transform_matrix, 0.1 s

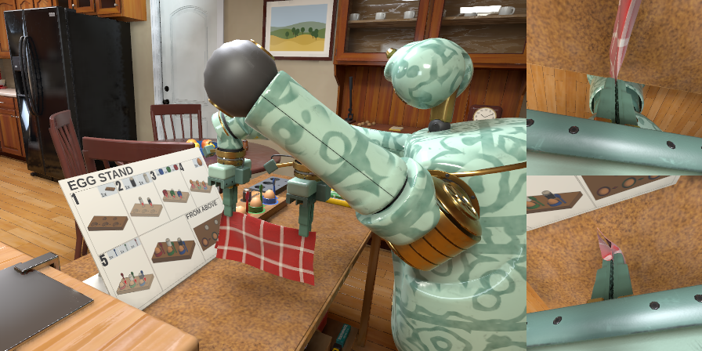R 548 92 937, 0 0 -100, -2 -100 0, 2. L 352 90 938, 0 0 -100, -2 -100 0, 2. Base. Camera 98 734 1252, 47 -84 -28, -86 -50 4
right matrix: 1.000 -0.021 0.001 0.548 -0.021 -1.000 0.000 0.092 0.001 0.000 -1.000 0.937; gripper: 0.002
left matrix: 1.000 -0.017 -0.003 0.352 -0.017 -1.000 -0.003 0.090 -0.003 0.003 -1.000 0.938; gripper: 0.002
base: 0.000 0.000 0.000

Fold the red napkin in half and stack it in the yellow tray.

right matrix: 1.000 -0.021 0.002 0.548 -0.021 -1.000 0.001 0.091 0.002 -0.001 -1.000 0.938; gripper: 0.000
left matrix: 1.000 -0.017 -0.002 0.351 -0.017 -1.000 -0.001 0.089 -0.002 0.001 -1.000 0.938; gripper: 0.001
base: 0.000 -0.056 0.002
